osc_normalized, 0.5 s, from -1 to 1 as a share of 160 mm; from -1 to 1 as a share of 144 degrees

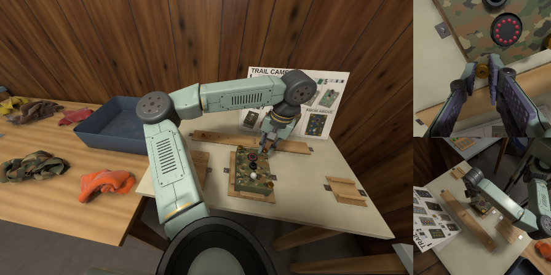R 604 -163 82, 0 0 -100, 44 90 0, 18. Base. Camera 236 12 489, 69 10 -71, 15 -99 0

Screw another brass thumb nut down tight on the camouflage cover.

[-0.001, -0.001, -0.001, -0.001, 0.002, -0.184, 0.80, 0.000, 0.000, 0.000]
